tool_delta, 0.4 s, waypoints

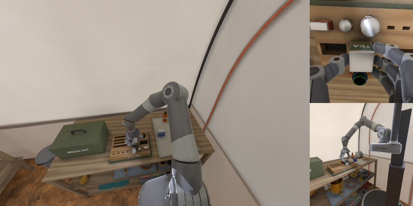R -179 838 483, -1 100 5, -99 0 -15, 45, tips 0 -35 175, 30 32 178, 0 33 178, -30 31 178. Base. Camera 959, 0 64 76, 100 0 0

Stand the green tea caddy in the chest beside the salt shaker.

R500499510499500500486t500510498i500494498m500494499r500495499 B500500500
